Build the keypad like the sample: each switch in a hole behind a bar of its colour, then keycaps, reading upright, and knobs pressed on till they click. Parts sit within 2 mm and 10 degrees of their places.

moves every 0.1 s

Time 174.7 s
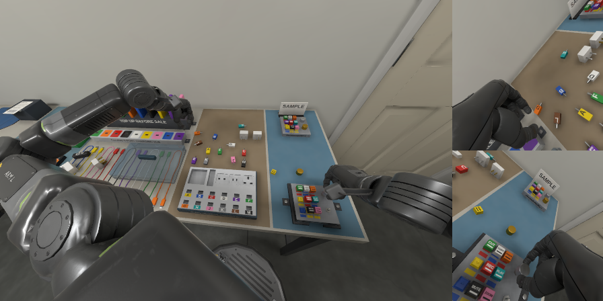C551 R569617295500600500513500599009t515529625i516562626m507544566r490541559l479540554e622560215 L455599360500600500456500410010t515471624i515435625m507457574r490460566l479461560e380565294 E537546

R501503500
R501504499
R501504499
Rt501508498i500494499r500501500
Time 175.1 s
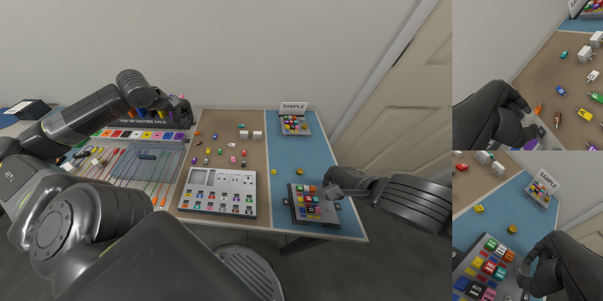C551 R569618296500600500513500599009t515529625i516562626m507544566r490541559l479540554e622561215 L455599360500600500456500410010t515471624i515435625m507457574r490460566l479461560e380565294 E537546

R500502499
hold
hold
R501499500
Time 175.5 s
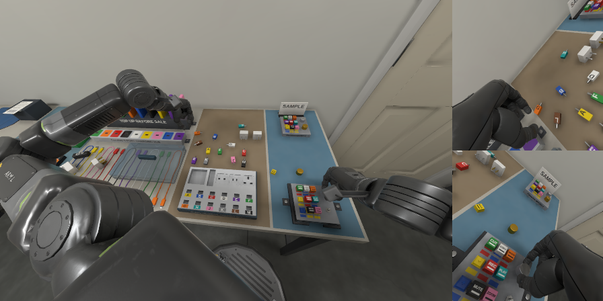C551 R569619295500600500513500599008t515530624i515562626m507544566r490542559l479540554e622561215 L455599360500600500456500410010t515471624i515435625m507457574r490460566l479461560e380565294 E537546

hold
hold
R501500499t500504499i500496499
R501501499t500501500i500501500
